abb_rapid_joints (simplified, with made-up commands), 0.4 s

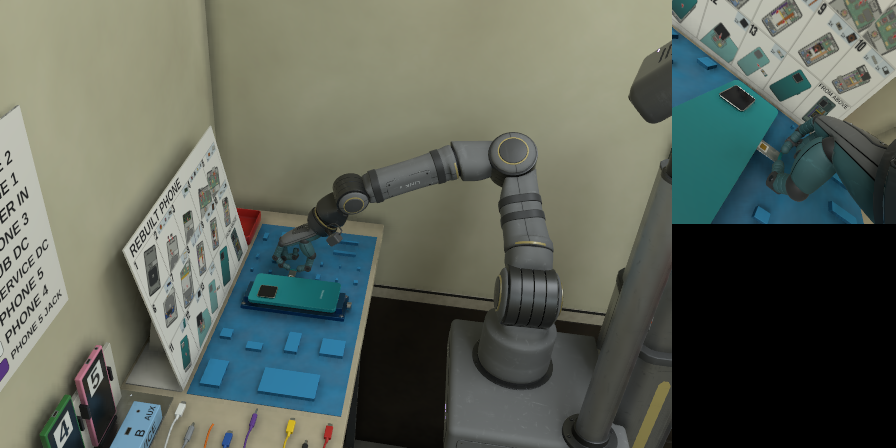R joints 88 54 82 111 112 -35 -150, 509 -128 23, 1 15 -99, 100 -8 0, 6, tips 15 25 90, 15 50 92, 5 38 54. Torso joints 417. Base. Camera 265 979 928, 12 -81 -57, -99 -16 3
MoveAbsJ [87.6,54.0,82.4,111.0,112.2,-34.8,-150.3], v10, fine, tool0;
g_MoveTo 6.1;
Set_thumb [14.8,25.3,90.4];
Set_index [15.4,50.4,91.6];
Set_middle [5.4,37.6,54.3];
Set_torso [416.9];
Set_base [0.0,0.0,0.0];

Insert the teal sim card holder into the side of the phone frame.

MoveAbsJ [87.3,53.3,82.4,111.7,111.9,-34.4,-148.9], v10, fine, tool0;
g_MoveTo 0.0;
Set_thumb [15.2,29.3,88.5];
Set_index [16.0,46.4,89.6];
Set_middle [5.4,37.5,53.7];
